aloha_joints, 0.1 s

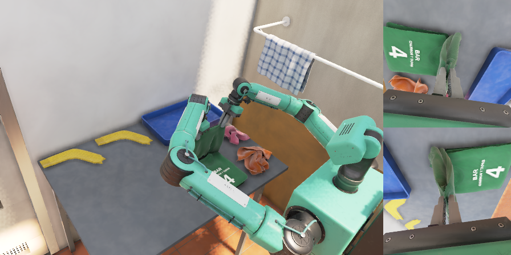R joints 89 31 -69 86 -85 90 -34, 661 -90 227, 8 36 -93, -100 1 -8, 6. L joints 112 25 -104 83 -68 78 -36, 664 74 225, 8 -17 -98, 100 -1 9, 6. Torso joints 536. Base. Camera -61 866 1100, 55 -57 -61, -67 -74 9
[1.959, 0.441, -1.807, 1.449, -1.189, 1.360, -0.626, 0.05, 1.547, 0.534, -1.200, 1.508, -1.481, 1.576, -0.587, 0.06, 0.536, 0.000, 0.000, 0.000]

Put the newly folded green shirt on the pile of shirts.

[1.965, 0.474, -1.817, 1.548, -1.222, 1.324, -0.564, 0.00, 1.521, 0.574, -1.199, 1.606, -1.498, 1.544, -0.542, 0.06, 0.536, 0.000, 0.000, 0.000]
